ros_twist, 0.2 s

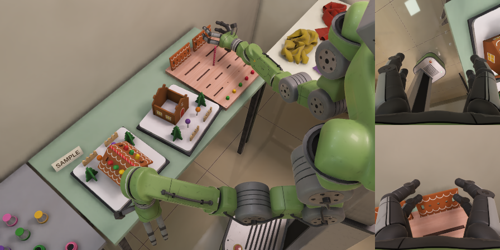R 596 -588 112, 90 -43 -6, -43 -89 -16, 69, tips 18 -42 147, 18 43 147, -18 42 146, -18 -42 147. L 460 336 136, 0 0 -100, 74 -67 0, 126, tips 18 74 147, 18 -74 147, -18 -74 147, -18 74 147. Base. Camera 236 586 1100, 21 -52 -83, -92 -38 0

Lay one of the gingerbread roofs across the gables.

right_twist: {linear: {x: 0.024, y: 0.007, z: -0.161}, angular: {x: -0.29, y: 0.49, z: 0.40}}
right_gripper: {position: 0.069}
right_thumb: {thumb_x: 0.000, thumb_y: 0.000, thumb_z: 0.000}
right_index: {index_x: 0.000, index_y: 0.000, index_z: 0.000}
right_middle: {middle_x: 0.000, middle_y: 0.000, middle_z: 0.000}
right_ring: {ring_x: 0.000, ring_y: 0.000, ring_z: 0.000}
left_twist: {linear: {x: 0.000, y: 0.000, z: 0.000}, angular: {x: 0.00, y: 0.00, z: 0.00}}
left_gripper: {position: 0.126}
left_thumb: {thumb_x: 0.000, thumb_y: 0.000, thumb_z: 0.000}
left_index: {index_x: 0.000, index_y: 0.000, index_z: 0.000}
left_middle: {middle_x: 0.000, middle_y: 0.000, middle_z: 0.000}
left_ring: {ring_x: 0.000, ring_y: 0.000, ring_z: 0.000}
cmd_vel: {linear: {x: 0.000, y: 0.000}, angular: {z: 0.00}}
